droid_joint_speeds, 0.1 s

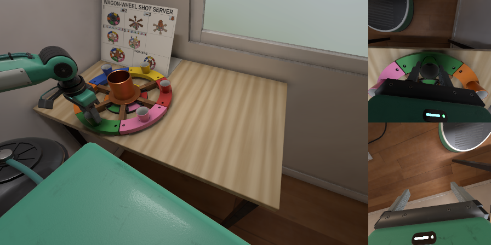R joints 30 116 -29 131 -70 78 -154, 337 -469 968, 0 0 -100, 0 100 0, 110. L joints 74 114 -81 132 90 -80 18, 288 530 868, 1 0 -100, 1 100 0, 45. Torso joints 532. Base. Head 32 50. Camera 117 40 1319, 54 33 -77, 52 -85 0

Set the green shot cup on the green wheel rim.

[-0.01, 0.00, 0.01, 0.00, 0.00, 0.00, 0.01, 0.00, -0.02, -0.01, -0.04, -0.01, -0.03, 0.05, 0.00, 0.68, 0.000, 0.000, 0.000, 0.00, 0.00, 0.00]
